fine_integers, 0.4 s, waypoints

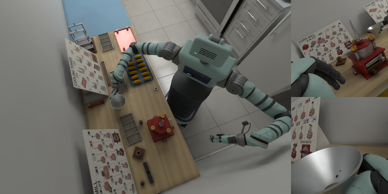R 560 -368 46, 30 81 -51, 94 -35 0, 43, tips 12 10 105, 18 67 105, 4 64 105. L 440 268 180, -6 -42 -91, -75 62 -24, 33, tips 13 -16 104, 18 -62 105, 3 -62 105. Base. Camera 743 21 1047, -31 -24 -92, -55 83 -3
55983,-36834,4612,-19062,-13224,-10877,4290,1215,976,10452,1782,6699,10530,350,6353,10512,44026,26784,18040,11580,-26184,5382,3304,1311,-1631,10427,1795,-6187,10520,312,-6204,10519,0,0,0

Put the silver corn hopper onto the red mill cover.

55460,-25596,13921,-16123,-15647,-9230,2798,1433,3265,10049,1768,5249,10323,355,5469,10306,44016,26786,18041,11576,-26176,5396,3291,1324,-1607,10436,1798,-6181,10523,346,-6237,10507,3,-1,1
